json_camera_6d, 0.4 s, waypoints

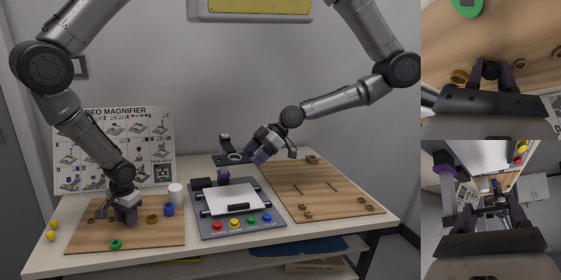R 138 51 846, -69 71 13, 23 39 -89, 63. L -263 245 809, -1 91 41, -88 -20 42, 32. Base. Camera 584, 1 -91 -41
{"right": {"position": [0.138, 0.051, 0.846], "rotation": [0.684, 0.587, 0.433, 0.228, 0.391, -0.892], "gripper": 0.063}, "left": {"position": [-0.263, 0.245, 0.809], "rotation": [-0.467, 0.356, -0.810, -0.884, -0.198, 0.422], "gripper": 0.032}, "base": [0.000, 0.000, 0.000]}

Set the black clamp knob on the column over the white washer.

{"right": {"position": [0.138, 0.050, 0.846], "rotation": [0.679, 0.589, 0.438, 0.227, 0.399, -0.888], "gripper": 0.057}, "left": {"position": [-0.256, 0.224, 0.806], "rotation": [-0.455, 0.359, -0.815, -0.891, -0.194, 0.412], "gripper": 0.023}, "base": [0.000, 0.000, 0.000]}
